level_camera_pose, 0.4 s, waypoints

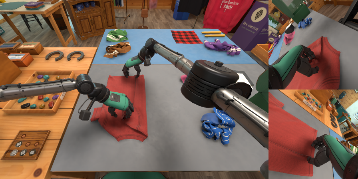R -14 468 505, 0 100 0, -99 0 17, 42, tips 15 18 124, 21 76 125, 4 76 126, -13 76 122, -28 78 109. L -58 464 240, 0 100 1, -100 0 -1, 36, tips 15 -21 124, 21 -73 125, 4 -73 125, -12 -73 122, -27 -75 109. Base. Head 0 43. Camera 498, 0 76 65, 100 0 0
R497617376500600500401500517042t500500500i500500500m500500500r500500500l500500500 L485616310500600501400500499036t500500500i500500500m500500500r500500500l500500500 B500500500 E500500

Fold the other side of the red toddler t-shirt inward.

R498605371500600500401500516042t500499500i500499500m500499500r501499501l500499500 L474603316500600501400500490036
